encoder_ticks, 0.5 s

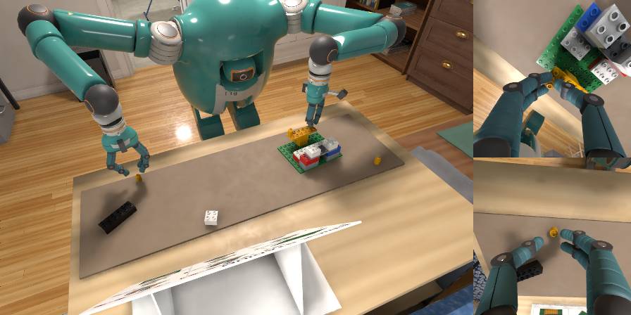R joints 92 123 -81 127 101 -67 -68, 343 -445 842, 1 1 -100, -6 100 1, 26, tips 0 -22 145, 12 21 147, -12 21 147. L joints 103 59 -62 120 -86 98 33, 419 116 867, -3 3 -100, 62 -78 -5, 4, tips 0 11 145, 12 -7 146, -12 -13 147. Torso joints 377. Base. Camera 1004 -380 1436, -67 26 -70, 41 91 -5
3097,3446,1127,3493,3200,1282,1274,26,0,-22,145,12,21,147,-12,21,147,3214,2715,1338,3410,1066,3160,2419,4,0,11,145,12,-7,146,-12,-13,147,377,0,0,2048

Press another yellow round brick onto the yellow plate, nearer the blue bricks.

3096,3445,1126,3492,3200,1282,1274,26,0,-21,145,12,21,147,-12,22,147,3213,2718,1331,3408,1066,3149,2535,0,0,1,142,12,-2,144,-12,-2,142,377,0,0,2048
